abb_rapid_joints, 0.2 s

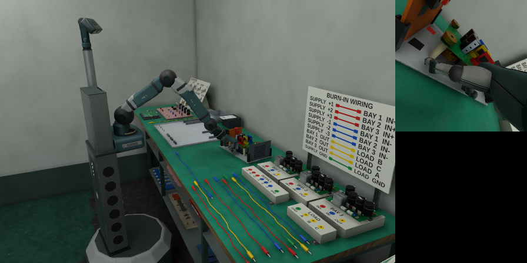R joints 33 46 100 -9 -13, 596 -334 806, 3 -18 -98, 92 -37 9, 0, tips 104 27 80, 21 31 68, 5 33 75. Torso joints 581. Base. Camera -385 -1646 1527, 46 82 -33, 87 -50 -3
MoveAbsJ [32.5,46.0,99.7,-8.7,-13.1], vmax, fine, tool0;
g_MoveTo 0.0;
Set_thumb [104.0,27.0,80.3];
Set_index [20.9,30.7,67.7];
Set_middle [4.5,33.2,74.6];
Set_torso [581.2];
Set_base [0.0,0.0,0.0];

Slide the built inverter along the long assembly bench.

MoveAbsJ [33.0,46.9,96.7,-5.2,-14.0], vmax, fine, tool0;
Set_thumb [104.0,26.9,80.2];
Set_index [21.2,31.7,70.4];
Set_middle [5.5,34.2,72.6];
Set_base [-0.1,0.0,0.0];
